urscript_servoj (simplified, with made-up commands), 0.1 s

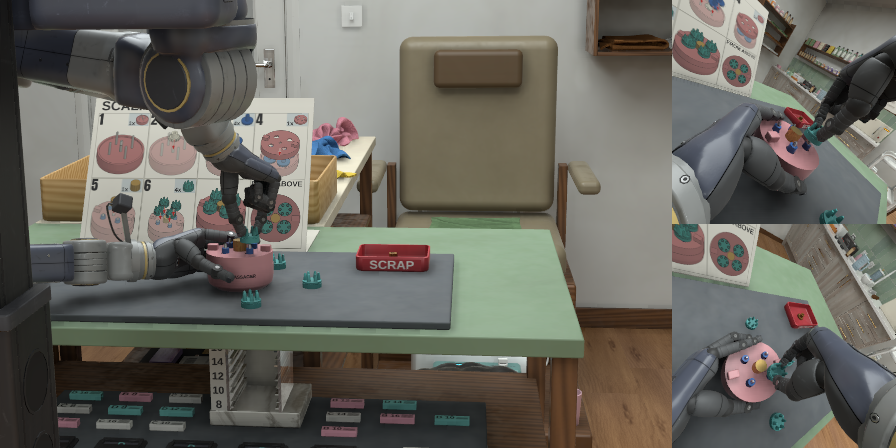R joints -64 95 106 97 -103 -38 16, 518 -173 112, -2 0 -100, 73 -68 -1, 6, tips 15 34 124, 16 63 125, 6 45 62, -10 43 56, -22 42 51. L joints 4 27 -44 59 118 -28 -31, 534 -153 54, -12 -96 -25, -97 17 -20, 96, tips 15 9 123, 24 -107 124, 4 -103 126, -12 -102 123, -28 -97 106. Torso joints 618. Base. Camera -1136 -505 485, 97 12 -22, 12 -99 -1
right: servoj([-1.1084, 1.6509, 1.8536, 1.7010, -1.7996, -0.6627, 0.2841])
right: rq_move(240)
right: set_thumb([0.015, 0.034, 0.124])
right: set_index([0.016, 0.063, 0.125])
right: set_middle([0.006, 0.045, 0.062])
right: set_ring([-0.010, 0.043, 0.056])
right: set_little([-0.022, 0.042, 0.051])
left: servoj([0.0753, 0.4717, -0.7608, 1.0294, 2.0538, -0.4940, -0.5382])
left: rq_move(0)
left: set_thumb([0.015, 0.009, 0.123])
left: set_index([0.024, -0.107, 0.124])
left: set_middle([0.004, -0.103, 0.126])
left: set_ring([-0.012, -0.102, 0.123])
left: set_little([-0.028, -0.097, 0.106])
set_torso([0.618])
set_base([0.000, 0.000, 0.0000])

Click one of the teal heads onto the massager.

right: servoj([-1.1243, 1.6413, 1.8630, 1.7197, -1.7723, -0.6293, 0.2797])
right: rq_move(255)
right: set_thumb([0.016, 0.043, 0.121])
right: set_index([0.017, 0.054, 0.122])
right: set_ring([-0.010, 0.044, 0.056])
left: servoj([0.0763, 0.4750, -0.7681, 1.0212, 2.0473, -0.4889, -0.5217])
left: rq_move(33)
left: set_thumb([0.011, -0.002, 0.124])
left: set_index([0.020, -0.098, 0.127])
left: set_middle([0.004, -0.089, 0.127])
left: set_ring([-0.011, -0.097, 0.124])
left: set_little([-0.028, -0.099, 0.105])
set_base([0.000, 0.000, 0.0001])
